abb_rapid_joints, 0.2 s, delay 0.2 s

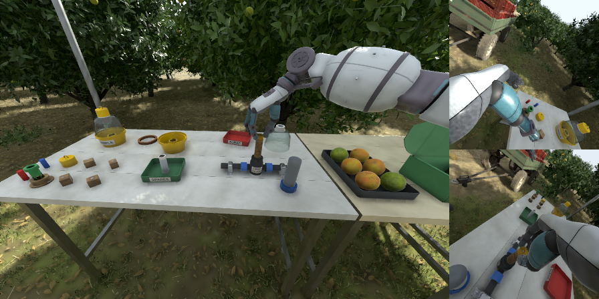R joints 138 43 -89 82 126 -77 -55, 800 -151 179, 1 0 -100, -6 100 0, 18, tips 22 38 153, 34 78 154, 9 76 154. L joints 14 74 56 140 38 -106 141, 550 590 297, 88 11 -46, 20 -97 14, 119, tips 21 14 152, 30 -130 154, 6 -130 154. Torso joints 269. Base. Head -1 30. Camera 271 -3 421, 86 -2 -51, -3 -100 0
T_ROB_R: MoveAbsJ [137.5,43.4,-89.1,82.3,126.3,-76.7,-55.0], vmax, fine, tool0;
T_ROB_R: g_MoveTo 18.5;
T_ROB_R: Set_thumb [22.2,38.1,152.8];
T_ROB_R: Set_index [33.8,77.9,154.5];
T_ROB_R: Set_middle [9.1,76.1,154.2];
T_ROB_L: MoveAbsJ [14.1,73.8,56.4,140.0,38.0,-106.1,141.1], vmax, fine, tool0;
T_ROB_L: g_MoveTo 119.0;
T_ROB_L: Set_thumb [21.3,13.5,151.9];
T_ROB_L: Set_index [29.9,-129.6,153.6];
T_ROB_L: Set_middle [5.8,-130.1,154.5];
Set_torso [268.6];
Set_base [0.0,0.0,0.0];
Set_head [-1.4,30.4];

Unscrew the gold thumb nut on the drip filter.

T_ROB_R: MoveAbsJ [137.4,42.9,-88.9,81.7,126.4,-77.8,-56.0], vmax, fine, tool0;
T_ROB_R: g_MoveTo 19.6;
T_ROB_R: Set_thumb [22.2,37.0,152.9];
T_ROB_R: Set_index [33.8,78.9,154.5];
T_ROB_R: Set_middle [9.1,77.0,154.2];
T_ROB_L: MoveAbsJ [14.1,73.7,56.4,140.0,38.1,-106.1,141.1], vmax, fine, tool0;
Set_base [0.2,0.0,0.0];
Set_head [-1.3,30.3];
